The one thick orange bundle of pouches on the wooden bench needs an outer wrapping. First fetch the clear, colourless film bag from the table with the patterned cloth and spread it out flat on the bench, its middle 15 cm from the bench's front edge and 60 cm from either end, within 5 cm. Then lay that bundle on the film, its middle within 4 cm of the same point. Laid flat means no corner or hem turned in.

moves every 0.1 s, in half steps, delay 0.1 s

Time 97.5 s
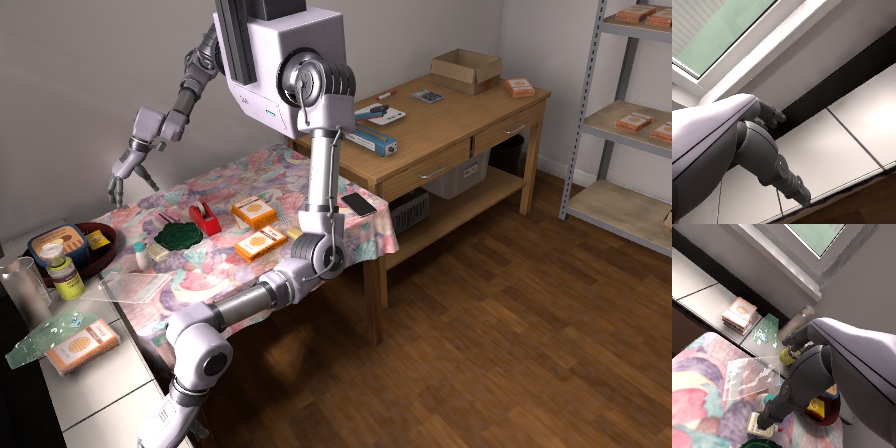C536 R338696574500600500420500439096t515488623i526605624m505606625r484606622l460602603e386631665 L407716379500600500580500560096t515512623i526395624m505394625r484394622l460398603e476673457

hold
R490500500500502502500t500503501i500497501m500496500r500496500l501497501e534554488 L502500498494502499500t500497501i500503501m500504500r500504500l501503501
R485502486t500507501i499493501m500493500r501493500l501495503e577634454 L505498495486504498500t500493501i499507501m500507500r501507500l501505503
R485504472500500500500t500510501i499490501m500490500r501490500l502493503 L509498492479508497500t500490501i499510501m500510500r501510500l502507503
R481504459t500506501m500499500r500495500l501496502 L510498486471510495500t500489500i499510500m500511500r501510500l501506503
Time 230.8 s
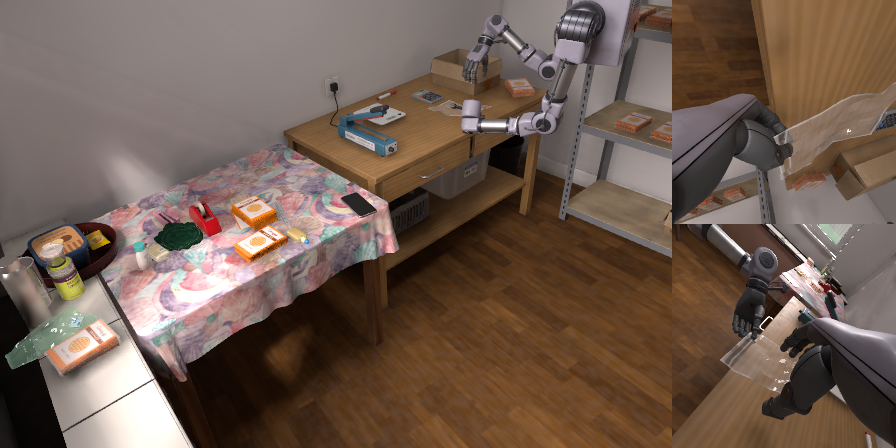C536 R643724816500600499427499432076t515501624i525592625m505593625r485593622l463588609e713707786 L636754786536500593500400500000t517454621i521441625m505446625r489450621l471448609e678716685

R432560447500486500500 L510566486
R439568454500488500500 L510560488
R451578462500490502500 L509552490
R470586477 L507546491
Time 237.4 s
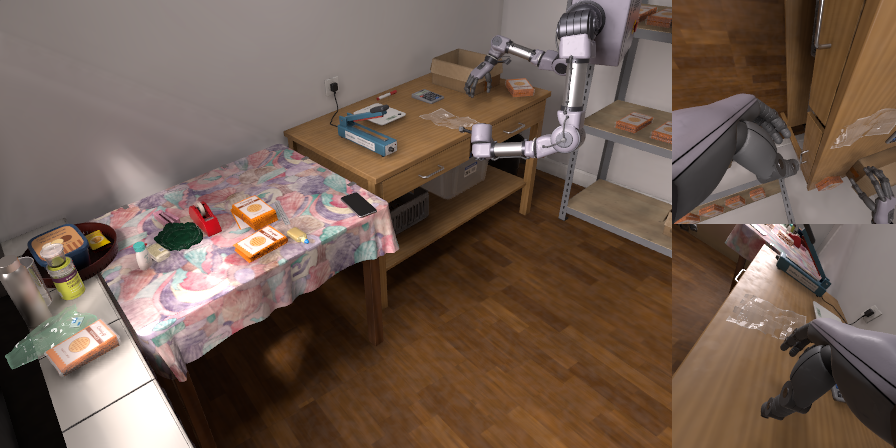C536 R663751850499600499405499468081t515499625i525595626m505595625r485595622l462594607e741706803 L634754739535500594500400500033t515477624i523429625m505429625r487429622l467429609e680715643

R598502560500518500500
R596502561500520500500
R596502561500520500500
R600504560500520498500
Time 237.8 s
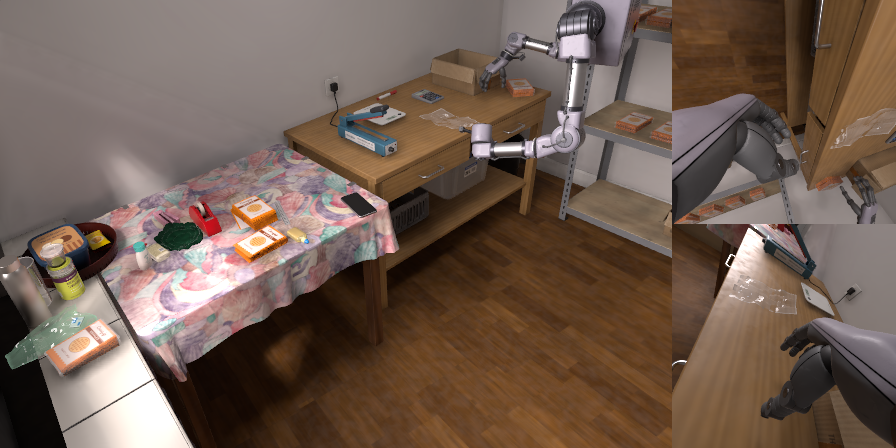C536 R683751863499600499402499481081t515499625i525595626m505595625r485595622l462594607e762699812 L634754739535500594500400500033t515477624i523429625m505429625r487429622l467429609e680715643

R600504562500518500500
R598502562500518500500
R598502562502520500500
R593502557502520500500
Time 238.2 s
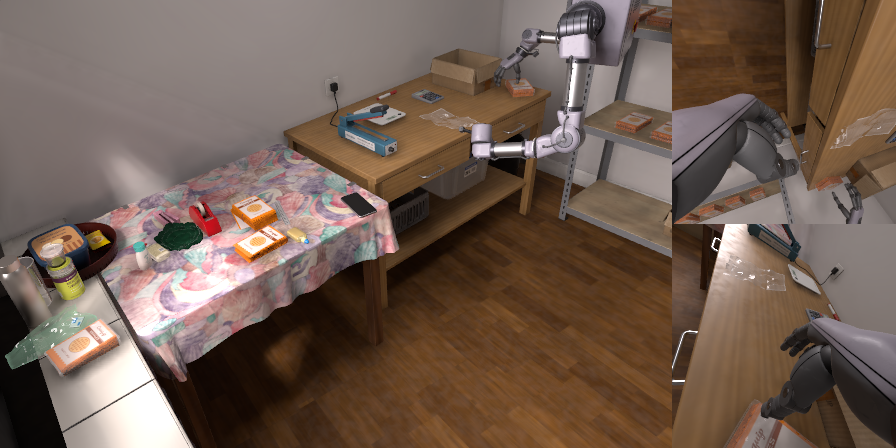C536 R703751875500600500400500495081t515499625i525595626m505595625r485595622l462594607e777687818 L634754739535500594500400500033t515477624i523429625m505429625r487429622l467429609e680715643

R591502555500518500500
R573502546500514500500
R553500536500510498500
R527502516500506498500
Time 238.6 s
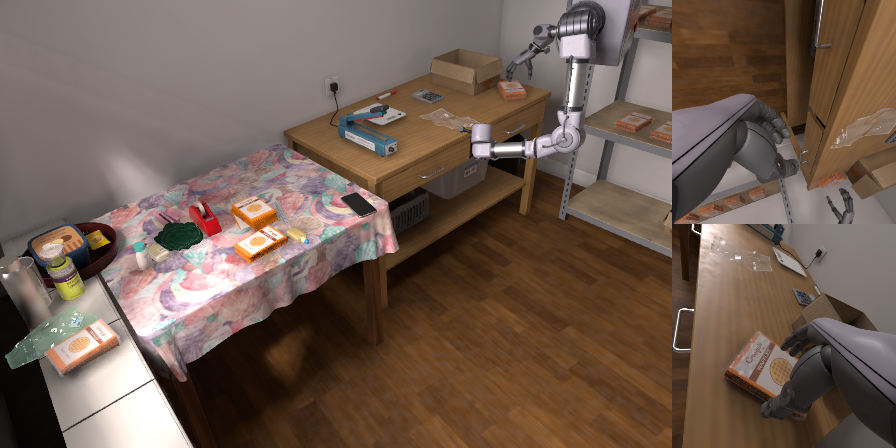C536 R719752885500600500400500505081t515499625i525595626m505595625r485595622l462594607e784678822 L634754739535500594500400500033t515477624i523429625m505429625r487429622l467429609e680715643

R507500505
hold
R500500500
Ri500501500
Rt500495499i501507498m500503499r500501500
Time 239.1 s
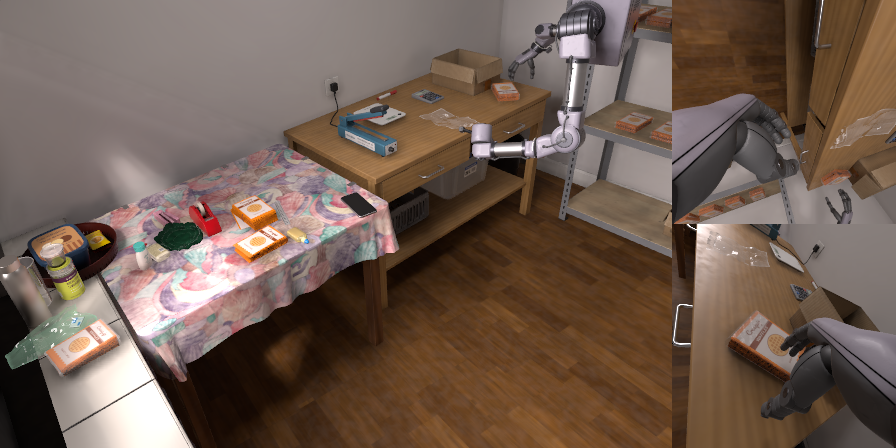C536 R720752886500600500400500506081t515499625i525595626m505595625r485595622l462594607e784678822 L634754739535500594500400500033t515477624i523429625m505429625r487429622l467429609e680715643

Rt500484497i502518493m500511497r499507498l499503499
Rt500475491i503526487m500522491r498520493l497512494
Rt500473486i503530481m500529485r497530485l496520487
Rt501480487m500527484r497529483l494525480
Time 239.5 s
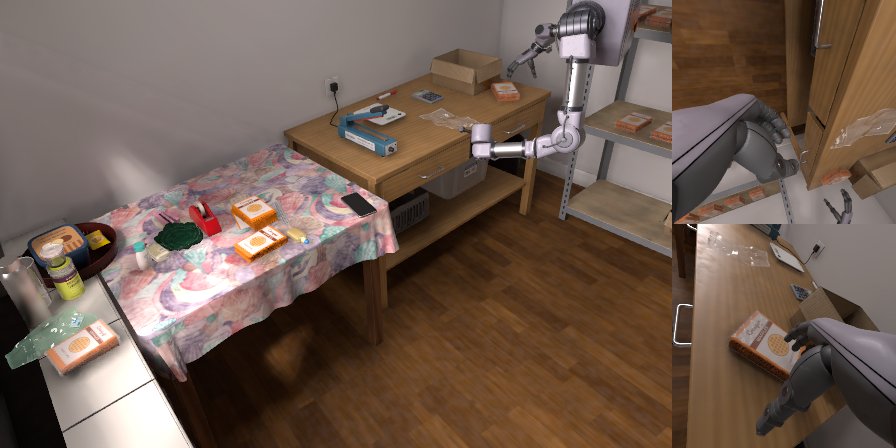C536 R720752886500600500400500506096t515475617i528621614m505616617r483614615l460604602e784678822 L634754739535500594500400500033t515477624i523429625m505429625r487429622l467429609e680715643

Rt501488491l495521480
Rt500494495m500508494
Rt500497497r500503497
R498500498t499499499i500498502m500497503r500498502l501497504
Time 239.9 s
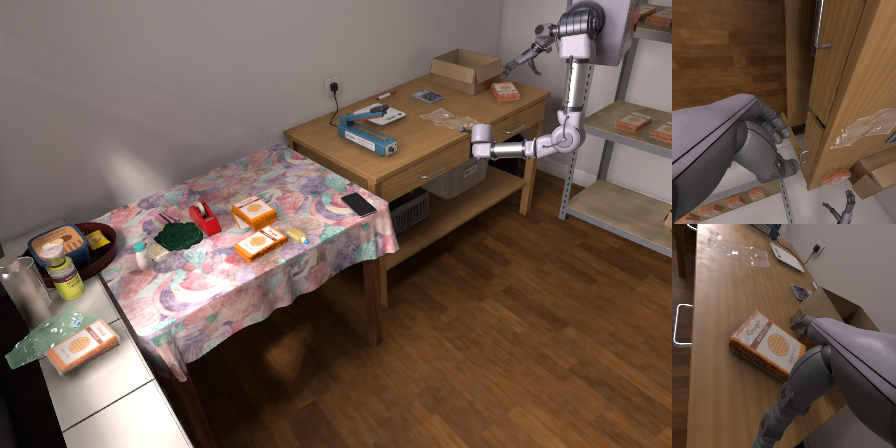C536 R720752886500600500400500506096t515463608i529632605m505633606r481632603l455624583e784678822 L634754739535500594500400500033t515477624i523429625m505429625r487429622l467429609e680715643

R482500491t500503502i499495505m500493506r501494505l502493508
R467502483t500507505i499492508m500490509r501491508l502490510
R451504474500498500500t500509508i499490509m500489509r501490509l502490509
R444504471t500511508i499489509m500489508r501489509l501497503
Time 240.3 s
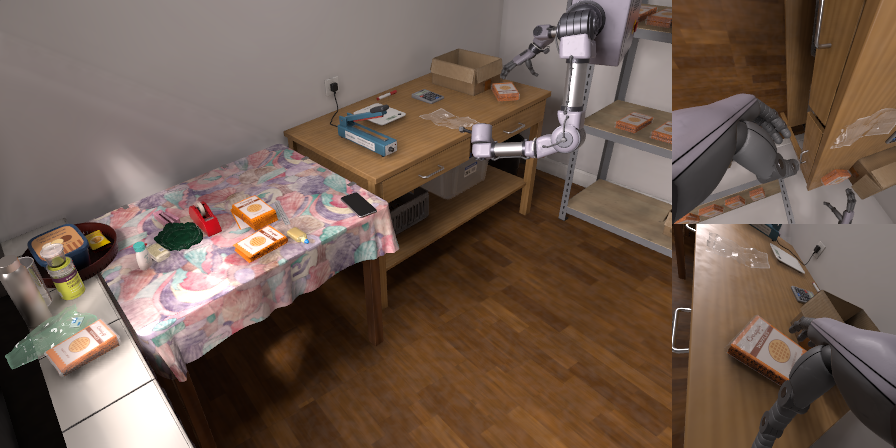C536 R714752883500600500400500506096t515468612i528624612m505624615r482624610l458614594e782681820 L634754739535500594500400500033t515477624i523429625m505429625r487429622l467429609e680715643

R440504468t500506505i499493505m500494504r500495504l501497503
R442506471t500503502i499494504m500496503r500496503
R450510478r500498501
R461514486t500501500m500499501
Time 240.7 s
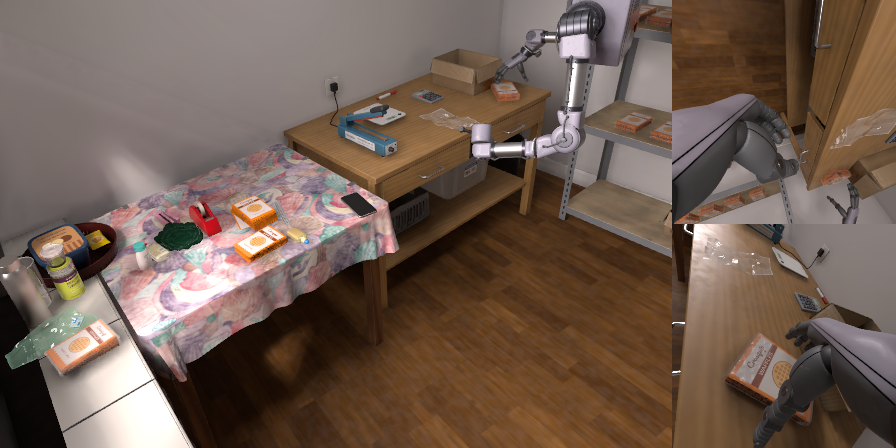C536 R702754877500600500400500506096t515475617i527616619m505617620r483617616l458611597e776689817 L634754739535500594500400500033t515477624i523429625m505429625r487429622l467429609e680715643

R479510495t500502500
Rt500503500
hold
hold
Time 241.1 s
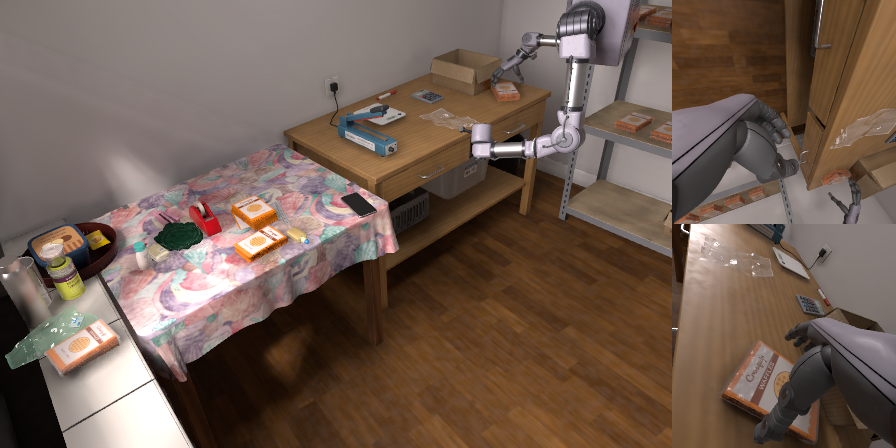C536 R699755876500600500400500506096t516478618i527615619m505616620r483616616l458611597e773692816 L634754739535500594500400500033t515477624i523429625m505429625r487429622l467429609e680715643

R500516500
R500530500
R498542498
R498542498
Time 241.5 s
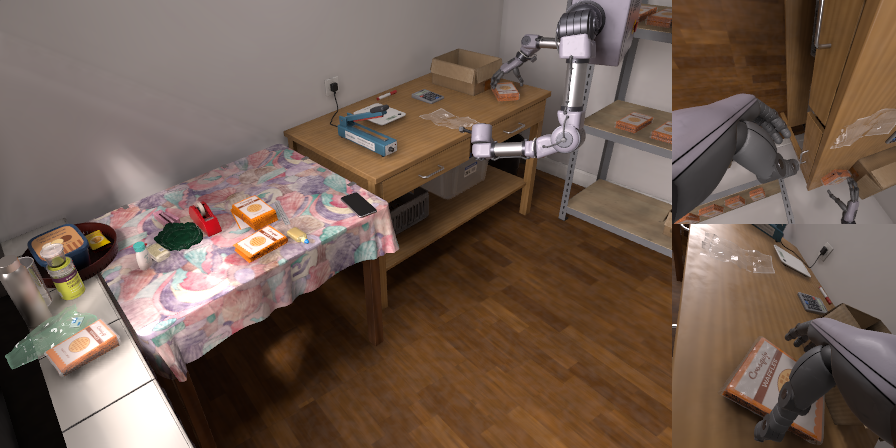C536 R699760876500600500400500506096t516479618i527615619m505616620r483616616l458611597e770694814 L634754739535500594500400500033t515477624i523429625m505429625r487429622l467429609e680715643

R498540500
R500534500
R498520500
hold
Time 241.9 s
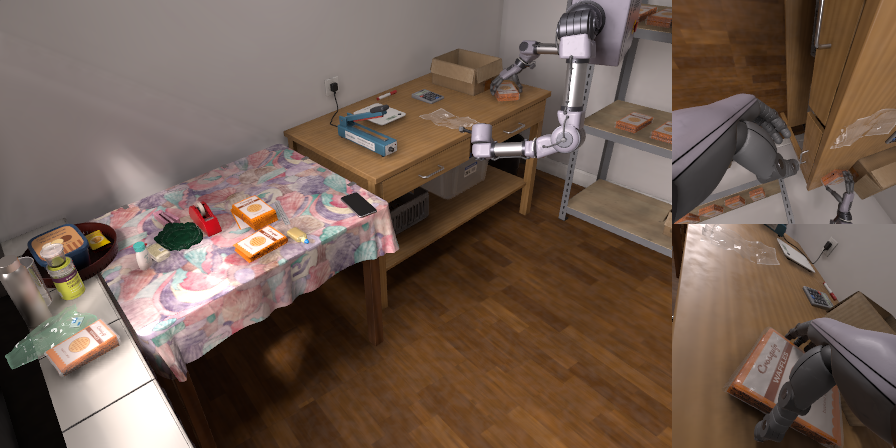C536 R699767876500600500400500506096t516479618i527615619m505616620r483616616l458611597e766697813 L634754739535500594500400500033t515477624i523429625m505429625r487429622l467429609e680715643

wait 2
Rt499502501i500497501m500497501r500499501l500498501
Rt499505503i499494503m500494503r500495503l501495504
Rt500509505i499491505m500490505r501492505l502493506
Rt500510505i499490505m500489504r501490505l502491506
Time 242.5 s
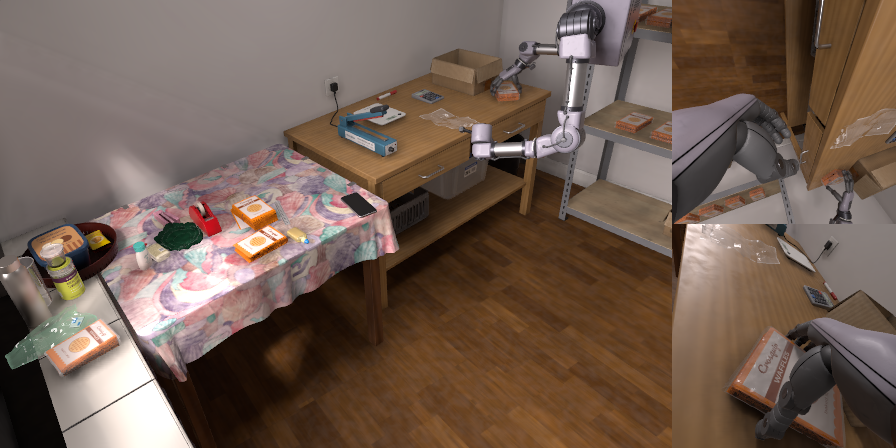C536 R699767876500600500400500506096t515481619i527611621m505612622r483613618l459608599e766697813 L634754739535500594500400500033t515477624i523429625m505429625r487429622l467429609e680715643

Rt500505503i499489504m500489503r501489503l502491505
Rt500500501i499489502m500489501r501489501l502492504
Rt500501500m500495500r500495500
Rt500505502i499494501m500496500r500495500l500498501
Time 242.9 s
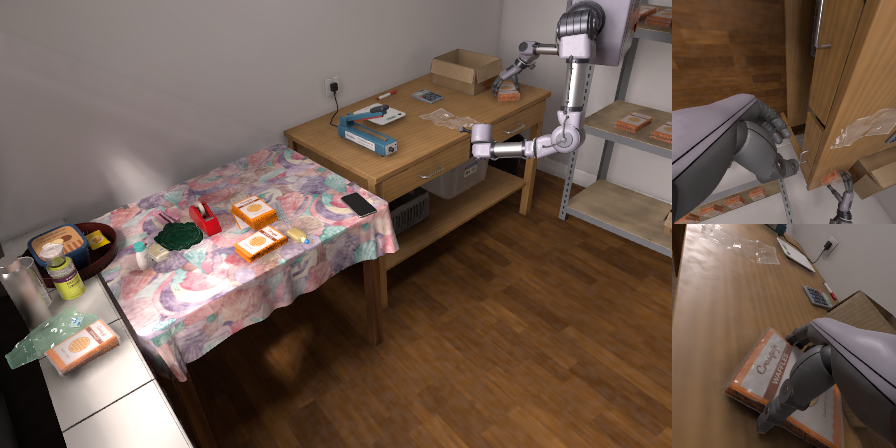C536 R699766877500600500400500506096t515485622i525599625m505599626r484600622l462595607e766697813 L634754739535500594500400500033t515477624i523429625m505429625r487429622l467429609e680715643

Rt500510503i500497500m500497500r500496500
Rt500496498i500499500m500500499
Rt500500499i499487500m500490500r501494500l501497501
Rt500506501i499484500m500488500r501491500l501494502
Rt500512503i499485500m500488500r501489500l502491502
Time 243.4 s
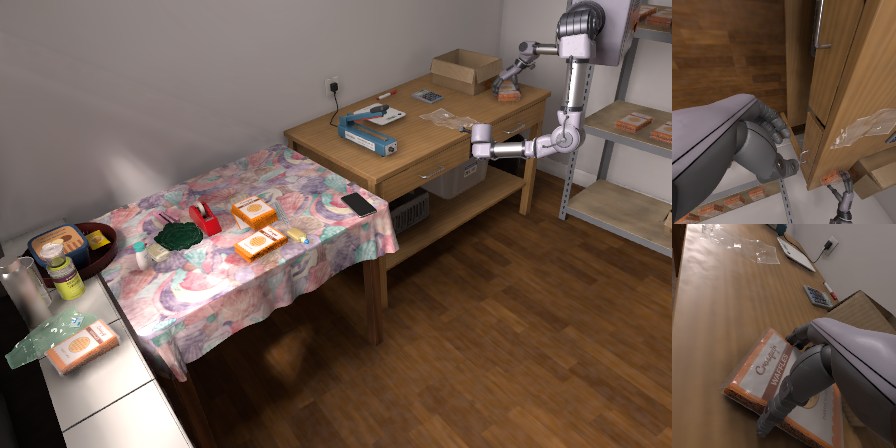C536 R699767876501600500400501506096t515481620i525592625m505594625r485594621l462592608e766697813 L634754739535500594500400500033t515477624i523429625m505429625r487429622l467429609e680715643

Rr501489500l502491501
hold
Rt500512503i499492500m500493500r501492500l501495500
Rr501493500l501496500
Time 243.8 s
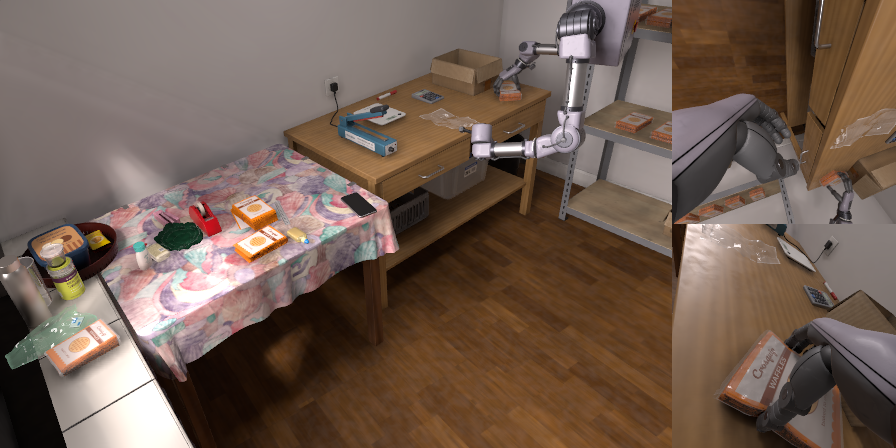C536 R699767876500600500400500506083t516488622i524584625m505588625r486586622l464583609e766697813 L634754739535500594500400500033t515477624i523429625m505429625r487429622l467429609e680715643

hold
Rt500511503r501494500l501497500
Rt500513504i499492500m500492500r501492500l501494500
Rt499511504i499493500r501491500l501493500
Rt499509503i500495500m500494500
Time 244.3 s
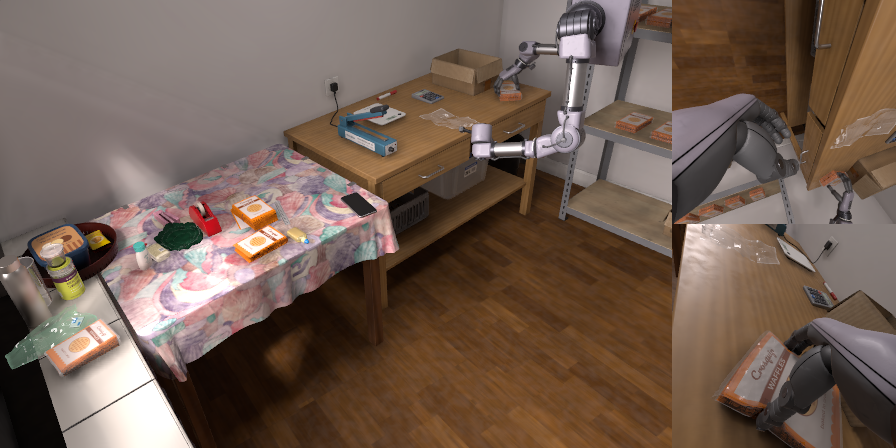C536 R699766876500600500400500506079t516486622i523579625m505582626r486579622l466577609e766697813 L634754739535500594500400500033t515477624i523429625m505429625r487429622l467429609e680715643

R502500498t499508502m500497499
R505494491t499508503
R509484482
R510470474t499508503i500498500 L502500500
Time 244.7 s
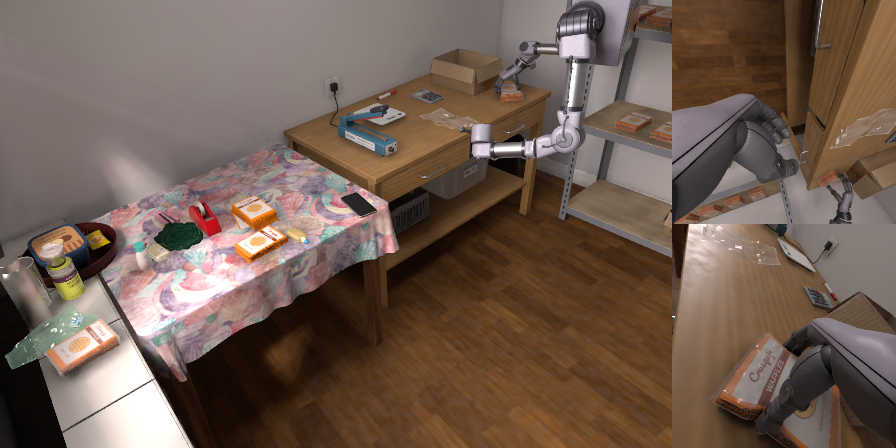C536 R699766875501600500400501506080t515484622i523579626m505581625r487577622l466575609e767697813 L634754739535500594500400500033t515477624i523429625m505429625r487429622l467429609e680715643

R507460468t500508503
R495450460t500506502
R484444454500498502500i500499500
R469448450500494502500t500507501i502516500m500513501r499516500l498509501
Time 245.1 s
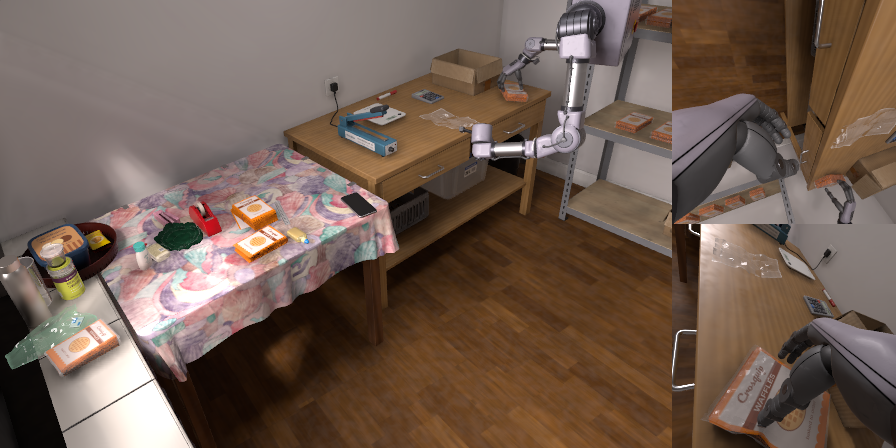C536 R699755867500600500400500505072t516491624i523577626m505579625r487574622l466574609e780692812 L634754739535500594500400500033t515477624i523429625m505429625r487429622l467429609e680715643

R456458447498492500500t499505500i502518500m500514501r498518501l496518499
R450476456498490500500t499505500m500513500
R467492475m500506499r499509499l498509498
Rt500502500l499505498
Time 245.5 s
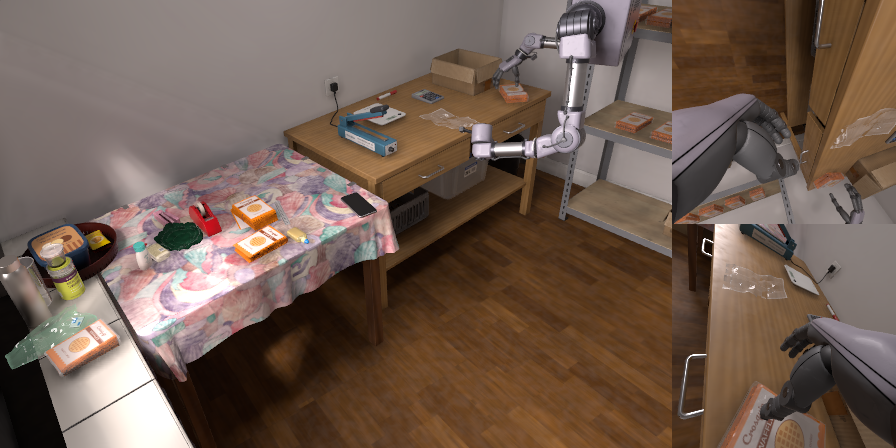C536 R691749858500600500400500500082t515497624i525594626m505593626r485591623l463591608e779694810 L634754739535500594500400500033t515477624i523429625m505429625r487429622l467429609e680715643

R502500502
Rm500501500
hold
Rt500499500i500501500m500501500r500501500
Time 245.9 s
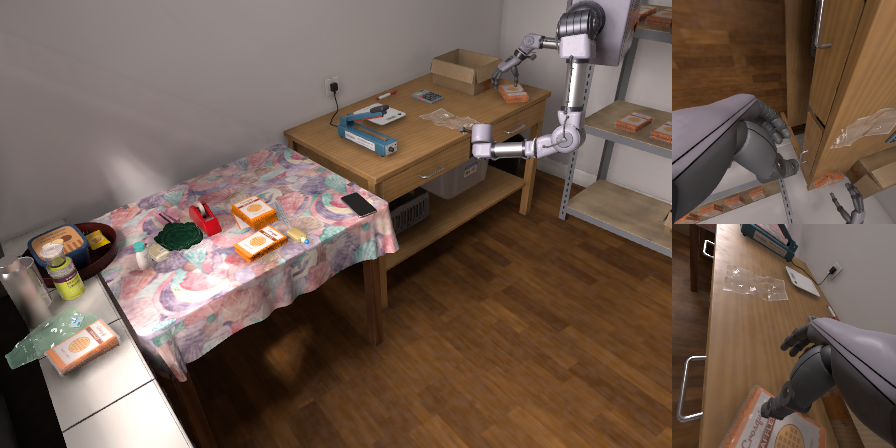C536 R691749858500600500400500500081t515499625i525595626m505595625r485595622l462592608e777695809 L634754739535500594500400500033t515477624i523429625m505429625r487429622l467429609e680715643

R510500509t500495500i500504500m500504500r500504500l499505498
R522502521500502500500t500492499i501507500m500508500r499508500l499507497
R534504533t500490498i501507499m500510500r499508500
R539506536500502500500t500490497i501510497m500511498r499511498l498510494
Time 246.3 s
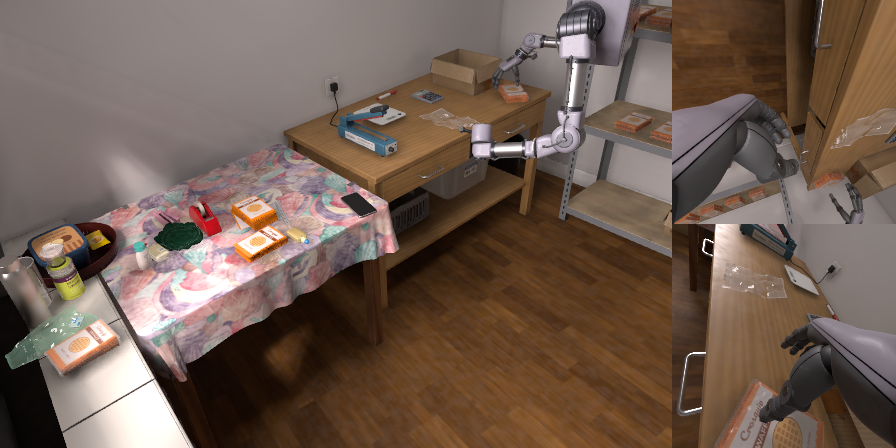C536 R695750862500600500400500500096t515491624i526602625m505603625r484602622l461598605e780692812 L634754739535500594500400500033t515477624i523429625m505429625r487429622l467429609e680715643

R539506538500502500500t500489495i501511495m500511496r499511496
R539506540500504500500t500488494i501512493m500511494r499512494l498510494
R537508536t500489495i501510493m500510494r499510493l497513491
R534512535
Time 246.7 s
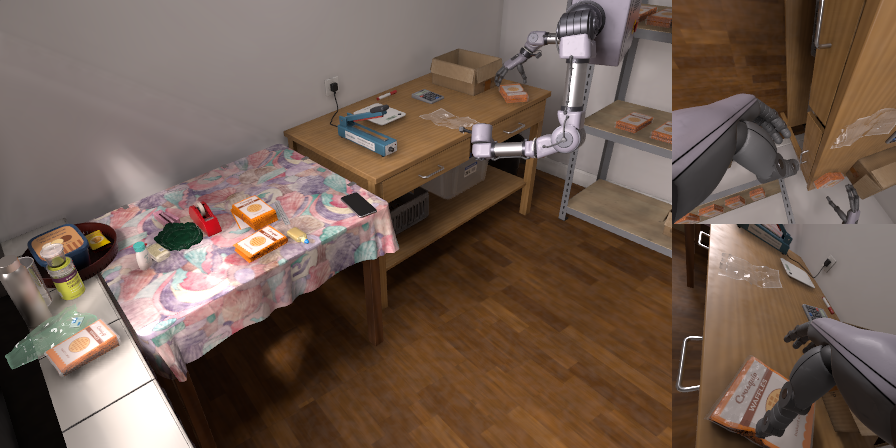C536 R703751870500600500400500502096t515478618i527615619m505616620r483616616l459608600e783686816 L634754739535500594500400500033t515477624i523429625m505429625r487429622l467429609e680715643

R527516528l499506495
R520518523
R513516514l500502498
hold
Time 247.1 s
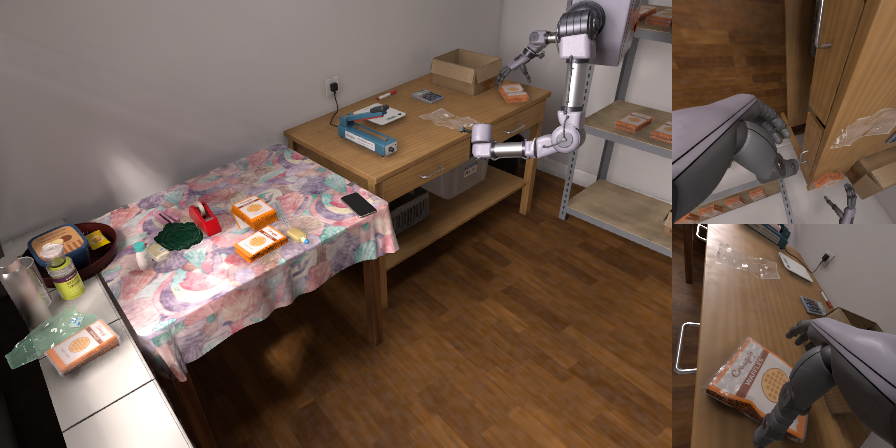C536 R707755875500600500400500502096t515474617i527618616m505619618r483619613l458611597e782686817 L634754739535500594500400500033t515477624i523429625m505429625r487429622l467429609e680715643

hold
hold
R502514500
R502532502
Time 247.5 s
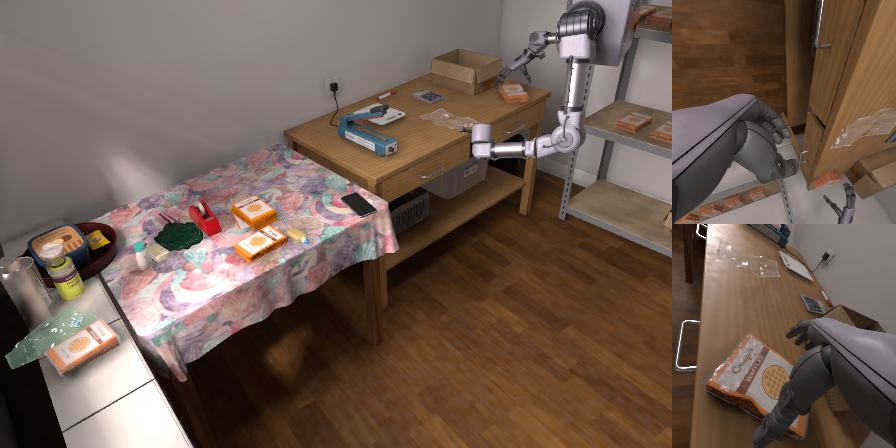C536 R708756875500600500400500502096t515474617i527618616m505619618r483619613l458612596e781686816 L634754739535500594500400500033t515477624i523429625m505429625r487429622l467429609e680715643

R502542500
R502544500
R504540501
R504534501
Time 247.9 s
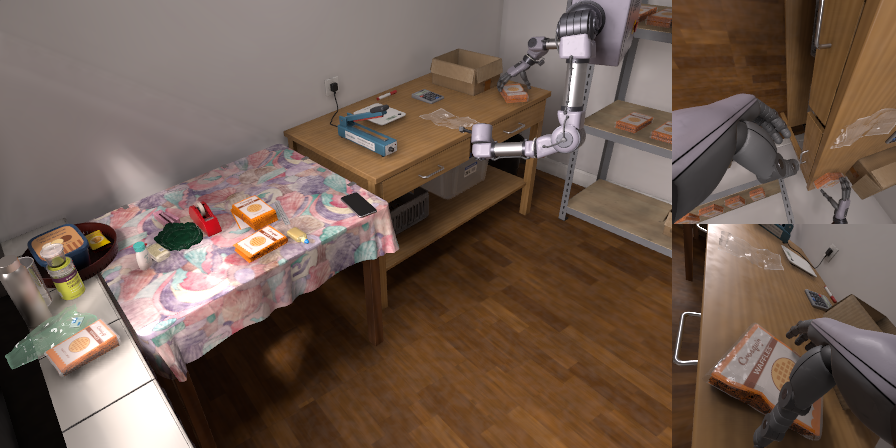C536 R708764875500600500400500502096t515474617i527618616m505619618r483619613l458612596e778690815 L634754739535500594500400500033t515477624i523429625m505429625r487429622l467429609e680715643

R502520502
hold
hold
hold
Rt500501500m500498501r500500501l502492506
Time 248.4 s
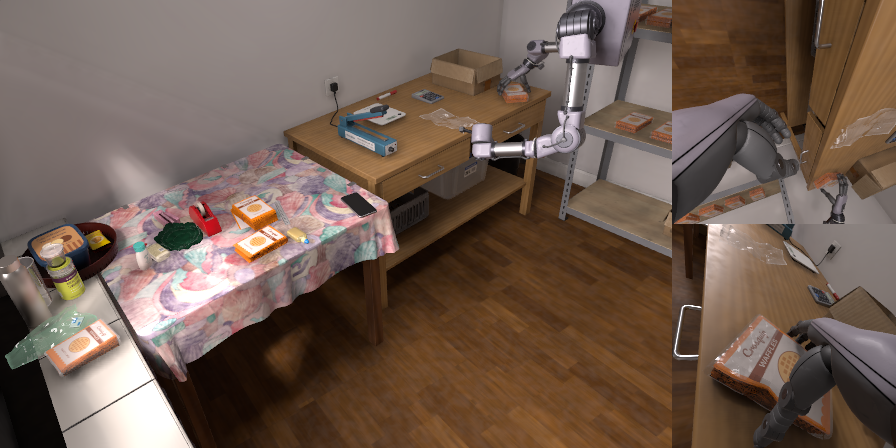C536 R709767875500600500400500502096t515474617i527618616m505619618r483619613l458612596e775693814 L634754739535500594500400500033t515477624i523429625m505429625r487429622l467429609e680715643

Rt500505502i500496503m500494504r500496503l503487509
Rt500508503i499493505m500491505r501493505l503486509
Rt500511505i499490507m500489506r501490506l502489506
Rt500510505i499489506m500489504r501489506l502492504
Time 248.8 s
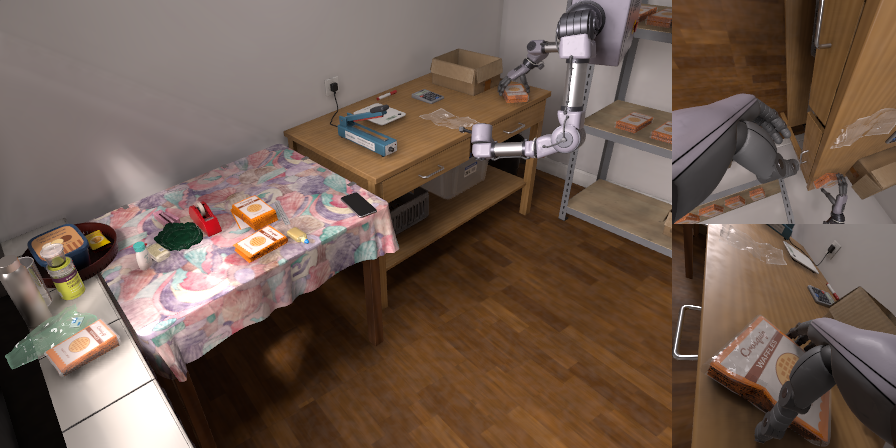C536 R708767875500600500400500502096t515482620i527613621m505611623r483613618l461597606e775693814 L634754739535500594500400500033t515477624i523429625m505429625r487429622l467429609e680715643

Ri499489505m500489503r501489504l501497501
Rt500502501i499488503m500490501r501489502l501496502
Rt500503501i499489502m500490500r501490500
Rt500506502i499491501m500495500r501490500
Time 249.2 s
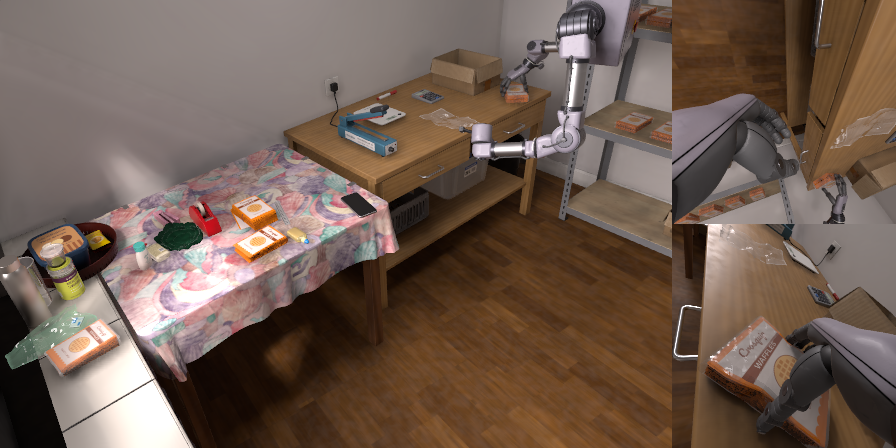C536 R708767875500600500400500502096t515485622i525600625m505597625r485599622l463592608e775693814 L634754739535500594500400500033t515477624i523429625m505429625r487429622l467429609e680715643

Rt500510502m500495500r500495500
Rt500502501i500495500m500495500r500495500
Ri499495500m500496500
Ri499494500
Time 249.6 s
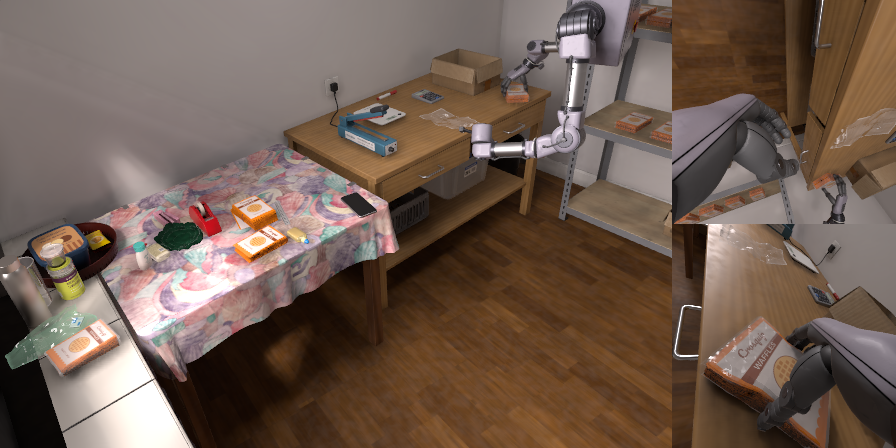C536 R709767875500600500400500502095t515484622i525595625m505593625r485594621l463591608e775693814 L634754739535500594500400500033t515477624i523429625m505429625r487429622l467429609e680715643

Rt500506502i500498500m500499500r500495500l501498501
Rt501512504i500496501m500497500r501494500l501496501
Rt501518505i499493501m500496500
Rt500517505
hold
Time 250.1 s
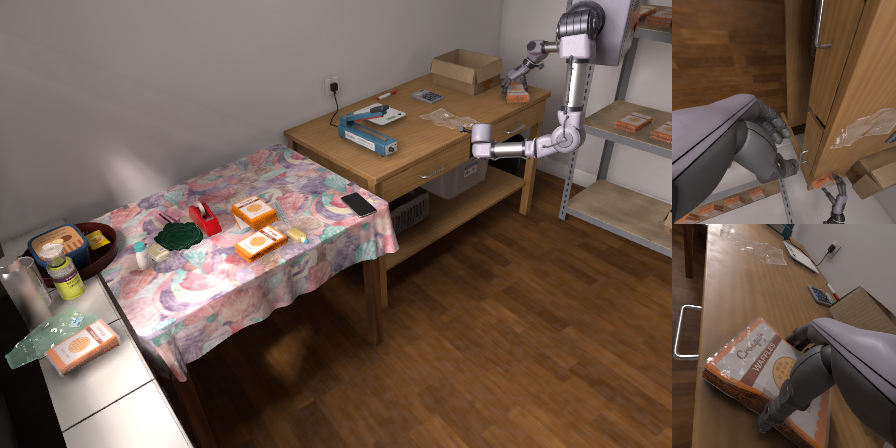C536 R709767875500600500400500502090t515487623i525594625m505591625r485591621l463588609e775693814 L634754739535500594500400500033t515477624i523429625m505429625r487429622l467429609e680715643

Rt500514503i499492500m500495500r500495500l500498500
Rt500514503r501494500l501497500
Rm500495500
Rt500514503i499492501m500495500r501494500l501497500
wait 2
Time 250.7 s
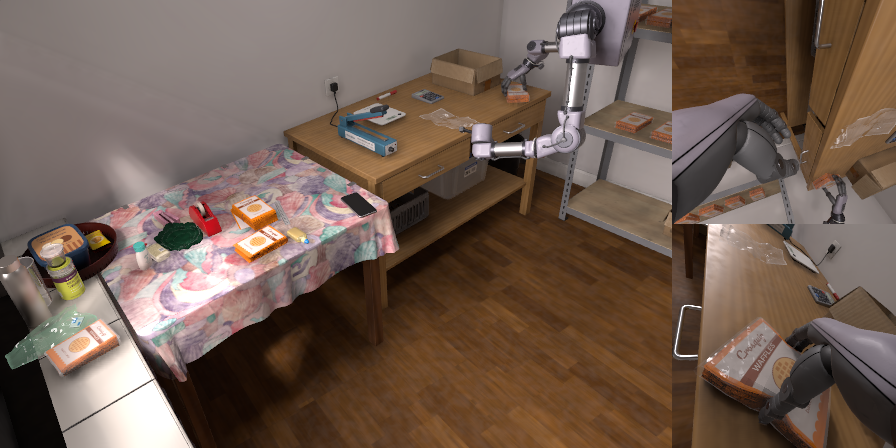C536 R709767875500600500400500502081t515493624i524590625m505588625r486588621l464585609e775693814 L634754739535500594500400500033t515477624i523429625m505429625r487429622l467429609e680715643

hold
hold
Ri500494500
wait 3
R500500498
R500490498
R500480500
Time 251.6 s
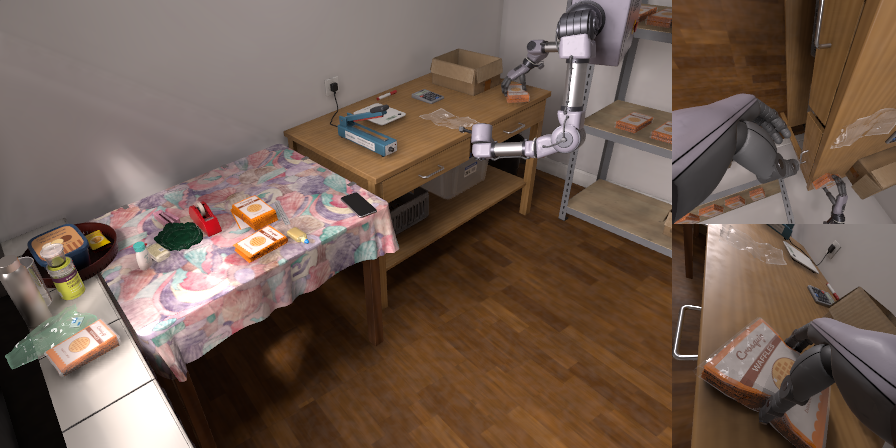C536 R708767875500600500400500502079t515493625i524588626m505587626r486586622l464584609e776692814 L634754739535500594500400500033t515477624i523429625m505429625r487429622l467429609e680715643

R498464498m500496499
R493452497
R486442490
R475440482500498500500t500512502i500496500
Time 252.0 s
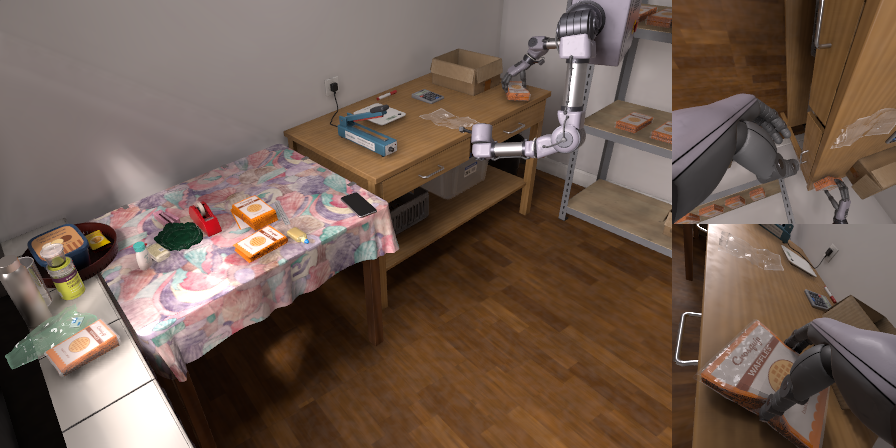C536 R708759875500600500400500502076t515495625i524586626m505586625r486586622l464584609e781688816 L634754739535500594500400500033t515477624i523429625m505429625r487429622l467429609e680715643

R453454472500492500500
R432474459500488500500
R417490451500484500500i500496500r500496500
R412500448500482500500l500498500
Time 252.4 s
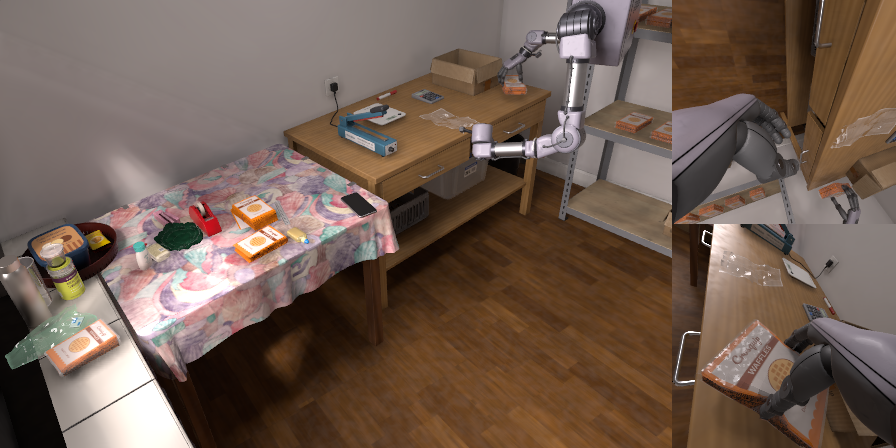C536 R697751868500600500400500496074t515497626i524586626m505586625r486586622l464584609e776693814 L634754739535500594500400500033t515477624i523429625m505429625r487429622l467429609e680715643

R412504450500482500500
R410504448500480500500
R412502448500480500500
R412504448500480500500
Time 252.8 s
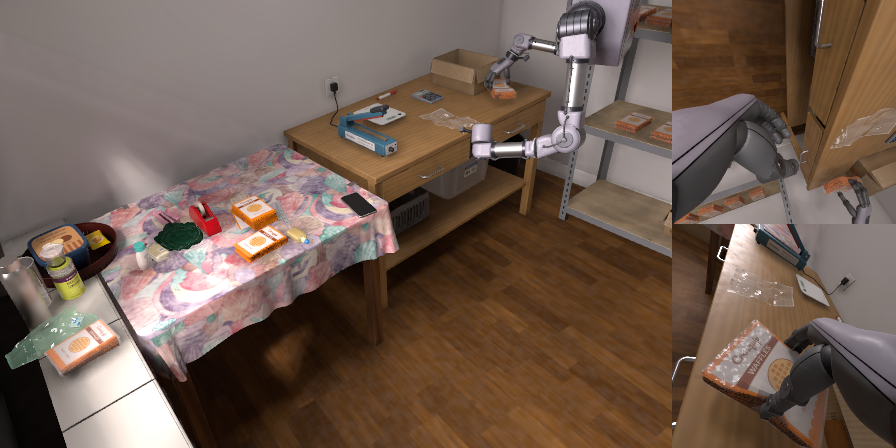C536 R679751857500600500402500483074t515497626i524586626m505586625r486585622l464583609e757704806 L634754739535500594500400500033t515477624i523429625m505429625r487429622l467429609e680715643

R414504448500482500500
R412504448500482500500m500497500
R412504448500482500500
R412502448500480500500
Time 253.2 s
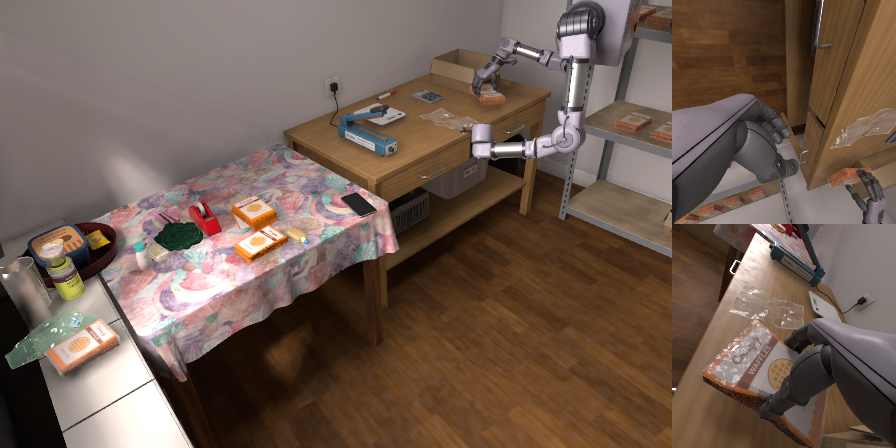C536 R663752848500600500404500471074t515497626i524586626m505586625r486585622l464583609e742708800 L634754739535500594500400500033t515477624i523429625m505429625r487429622l467429609e680715643

R412502450500480500500
R412504450500482500500i500496500
R412504448500482500500
R414504448500482500500
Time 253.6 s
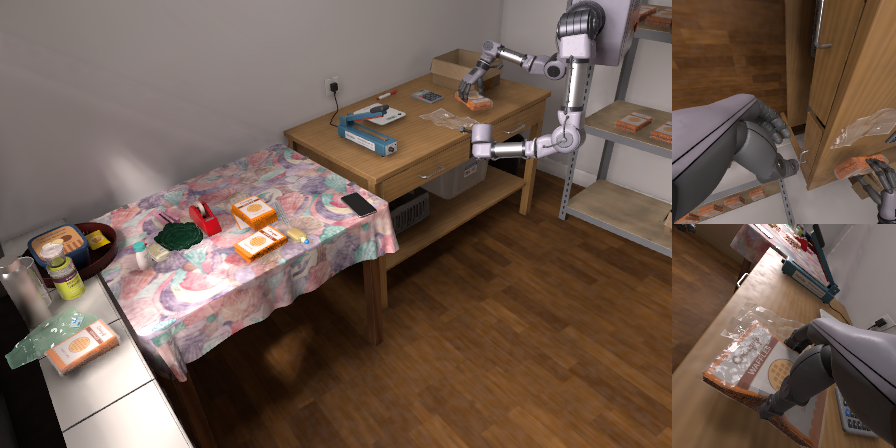C536 R643753836500600500410500457074t515497626i524586626m505586625r486585622l464583609e717707792 L634754739535500594500400500033t515477624i523429625m505429625r487429622l467429609e680715643

R414502450500482502500
R414502450500482502500
R424502456500484500500
R435502463500486500500
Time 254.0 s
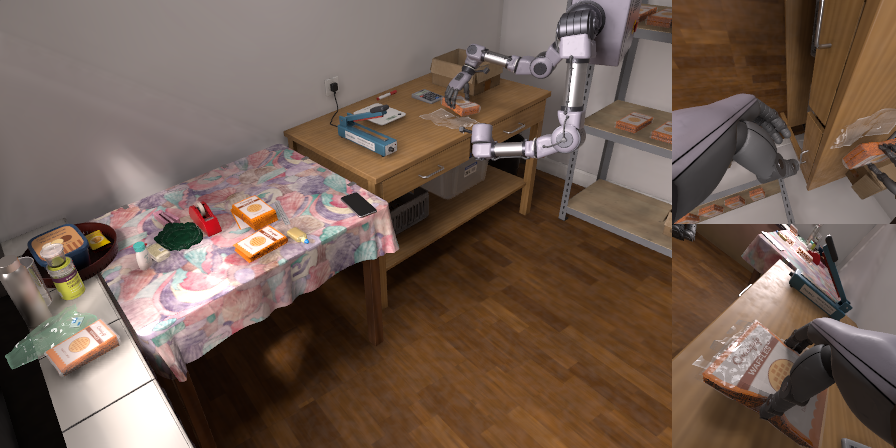C536 R625754825500600500416500445074t515497626i524586626m505586625r486585622l464583609e701700787 L634754739535500594500400500033t515477624i523429625m505429625r487429622l467429609e680715643

R451502472500488500500
R464500478500492500500
R480500487
hold
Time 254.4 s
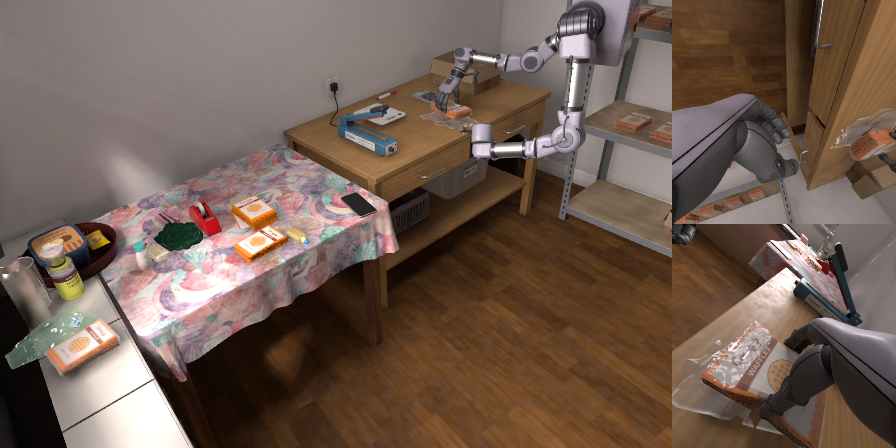C536 R615754819500600500420500439074t515497626i524586626m505586625r486585622l464583609e693695786 L634754739535500594500400500033t515477624i523429625m505429625r487429622l467429609e680715643

Rm500497500
Rt500511501
hold
Ri500496500
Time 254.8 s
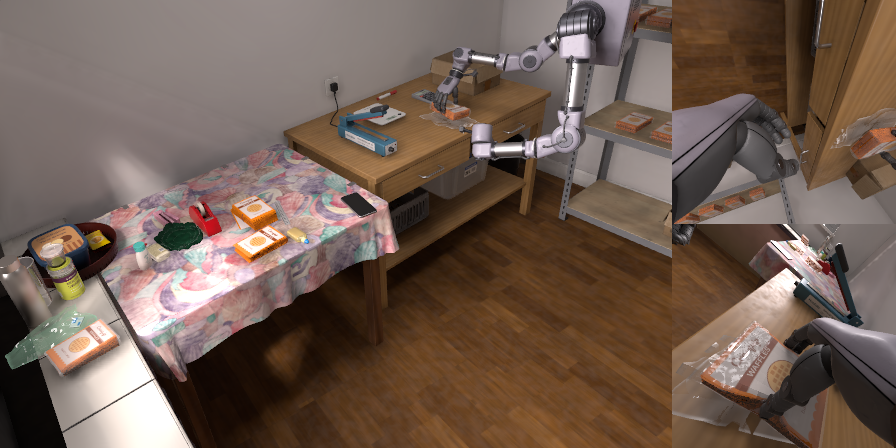C536 R615755819500600500420500440073t516497626i524585626m505586625r486585622l464583609e693695786 L634754739535500594500400500033t515477624i523429625m505429625r487429622l467429609e680715643

Rt500511501i500495500m500496500r500496500l500498501
Rt500512501
Rm500496500
Ri500495500m500496500r500496500l500498500
hold
Rt500512501m500496499r500496500l500498500
hold
